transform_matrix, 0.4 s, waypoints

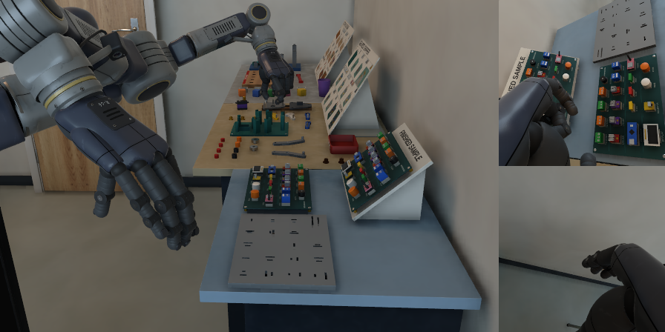R 369 -290 1099, 0 0 -100, 94 -34 0, 96, tips 15 -12 123, 21 106 124, 4 106 125, -13 107 122, -28 104 102. L 452 542 1002, 0 0 -100, -53 85 0, 31, tips 16 -15 107, 16 -79 108, 6 -43 74, -10 -40 66, -22 -40 59. Base. Camera 546 -759 1355, -11 92 -38, 99 11 -3
right matrix: 0.342 0.940 -0.002 0.369 0.940 -0.342 -0.002 -0.290 -0.002 -0.001 -1.000 1.099; gripper: 0.096; thumb: 0.015 -0.012 0.123; index: 0.021 0.106 0.124; middle: 0.004 0.106 0.125; ring: -0.013 0.107 0.122; little: -0.028 0.104 0.102
left matrix: -0.850 -0.526 0.003 0.452 -0.526 0.850 0.002 0.542 -0.004 0.000 -1.000 1.002; gripper: 0.031; thumb: 0.016 -0.015 0.107; index: 0.016 -0.079 0.108; middle: 0.006 -0.043 0.074; ring: -0.010 -0.040 0.066; little: -0.022 -0.040 0.059
base: 0.000 0.000 0.000

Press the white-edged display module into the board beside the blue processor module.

done
